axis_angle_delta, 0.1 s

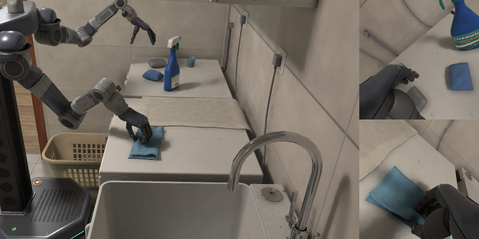R 543 -313 22, 4 0 -100, 100 -5 4, 18, tips 16 33 122, 21 65 124, 4 68 124, -13 65 121, -28 67 110. L 515 446 178, 0 0 -100, -100 0 0, 96, tips 15 12 123, 21 -106 124, 4 -106 125, -13 -107 122, -28 -104 102. Camera 620 -1495 744, 6 88 -47, 100 -4 5

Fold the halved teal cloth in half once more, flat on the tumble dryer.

right position: 0.3 0.0 0.0; rotation: -1.00 0.02 0.02 0.1; gripper: 0.8; thumb: 0.0 0.8 -0.2; index: 0.0 -0.4 0.0; middle: 0.0 -0.2 0.0; ring: 0.0 -0.1 0.0; little: 0.0 -0.1 0.0
left position: 0.0 0.0 0.0; rotation: 0.72 -0.70 -0.02 0.1
